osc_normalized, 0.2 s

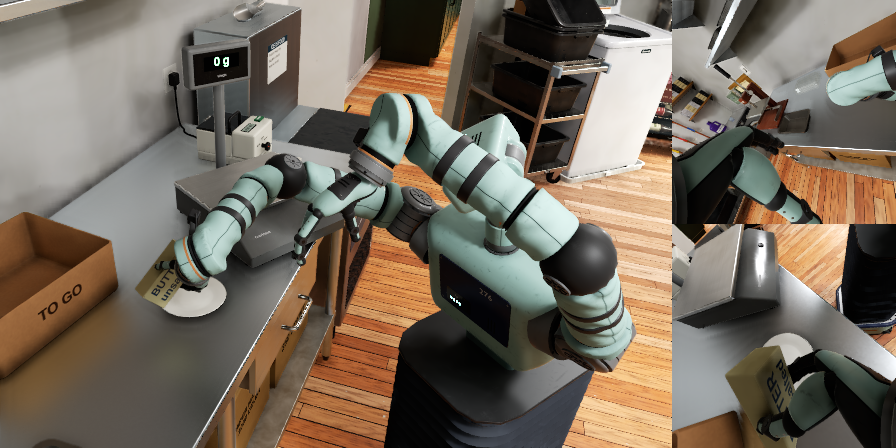R 625 -339 1015, 41 -82 -40, -66 3 -75, 52, tips 12 9 105, 17 73 105, 3 73 105. L 505 -8 1241, 0 0 -100, -100 0 0, 81, tips 13 10 103, 18 -89 104, 3 -89 105. Camera 915 535 1701, -52 -67 -53, -82 57 8

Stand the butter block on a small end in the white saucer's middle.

[-0.039, -0.019, 0.011, -0.085, 0.137, 0.153, 0.08, 0.000, 0.000, 0.000, 0.000, 0.000, 0.000, 0.000, 0.000, 0.000, 0.000, 0.000, 0.000, 0.000, 0.000, 0.000, -1.00, 0.000, 0.000, 0.000, 0.000, 0.000, 0.000, 0.000, 0.000, 0.000]
